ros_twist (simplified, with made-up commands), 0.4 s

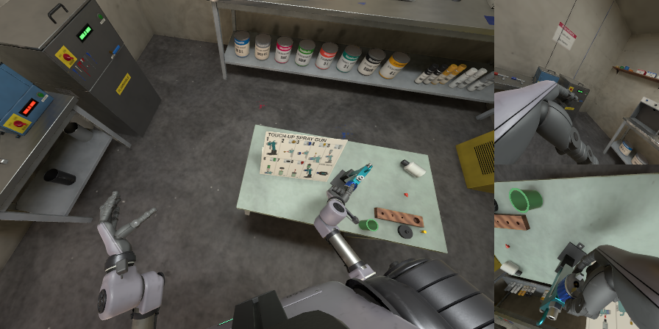R 236 -526 194, 42 -91 -2, 3 4 -100, 25, tips 13 19 124, 23 73 126, 5 43 71, -11 40 63, -27 38 56. L 383 286 452, 78 -52 -36, -61 -76 -22, 96, tips 15 12 123, 26 -105 124, 5 -106 125, -16 -106 122, -40 -102 103. Base. Head -18 69. Camera 213 -17 958, 34 -11 -93, -31 -95 0

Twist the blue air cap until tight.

right_twist: {linear: {x: -0.001, y: 0.001, z: 0.004}, angular: {x: 0.54, y: -1.18, z: 0.01}}
right_gripper: {position: 0.009}
right_thumb: {thumb_x: 0.004, thumb_y: 0.000, thumb_z: 0.001}
right_index: {index_x: 0.000, index_y: 0.000, index_z: 0.000}
right_middle: {middle_x: 0.000, middle_y: 0.000, middle_z: -0.007}
right_ring: {ring_x: 0.000, ring_y: 0.000, ring_z: -0.007}
right_little: {little_x: 0.000, little_y: 0.000, little_z: -0.004}
left_twist: {linear: {x: 0.000, y: 0.000, z: 0.000}, angular: {x: 0.00, y: 0.00, z: 0.00}}
left_gripper: {position: 0.096}
left_thumb: {thumb_x: 0.000, thumb_y: 0.000, thumb_z: 0.000}
left_index: {index_x: 0.000, index_y: 0.000, index_z: 0.000}
left_middle: {middle_x: 0.000, middle_y: 0.000, middle_z: 0.000}
left_ring: {ring_x: 0.000, ring_y: 0.000, ring_z: 0.000}
left_little: {little_x: 0.000, little_y: 0.000, little_z: 0.000}
cmd_vel: {linear: {x: 0.000, y: 0.000}, angular: {z: 0.000}}
head: {pan: 0.00, tilt: 0.00}
